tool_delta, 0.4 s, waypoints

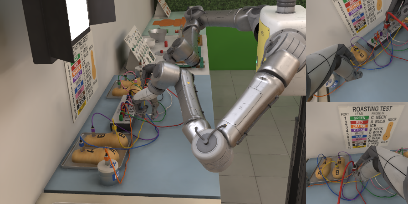R -55 590 1462, -29 82 -49, -86 0 50, 1, tips 17 39 134, 18 63 135, 7 48 68, -11 47 60. L -49 627 1271, 10 98 16, 93 -4 -37, 12, tips 15 -30 134, 16 -71 135, 7 -47 80, -11 -44 72. Base. Camera 801, -2 41 91, 100 5 0

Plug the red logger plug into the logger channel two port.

R595490548497501504499t506522491i502479491m500499500r499499500 L406549480498483495501t500500500i500500500m500500500r500500499 B500500500
